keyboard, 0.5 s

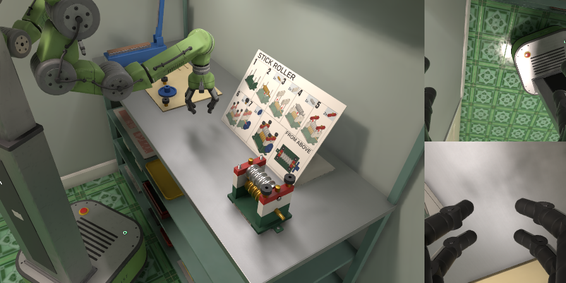R -28 730 1086, 1 100 -1, -100 0 -6, 41, tips 18 -29 147, 18 28 147, -18 28 146, -18 -29 147. L -585 648 1411, 0 100 0, 63 0 -78, 126, tips 18 74 147, 18 -74 147, -18 -74 147, -18 74 147. Base. Camera 809, 1 63 77, 100 -2 0

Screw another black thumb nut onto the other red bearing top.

R> a78 f6 w81 q2
